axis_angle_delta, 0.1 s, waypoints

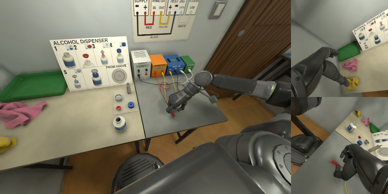R 277 -305 32, -10 2 -99, 13 99 0, 15, tips 18 25 106, 17 68 108, 7 43 74, -10 40 66, -21 39 59. L 460 383 480, 0 0 -100, -100 0 0, 96, tips 15 12 123, 21 -106 124, 4 -106 125, -13 -107 122, -28 -104 102. Base. Head -24 48. Camera 102 -32 511, 55 -27 -79, -40 -92 3

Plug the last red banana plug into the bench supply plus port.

right position: 0.1 0.2 -2.8; rotation: -0.61 -0.19 -0.77 0.3; gripper: 1.6; thumb: 0.0 0.0 0.0; middle: 0.0 0.0 -0.1; ring: 0.0 0.0 0.0; little: 0.0 0.0 0.0
left position: 0.0 0.0 0.0; rotation: 0.68 0.73 0.04 0.2
base: 0.0 0.0 0.0
head: 0.4 -0.2
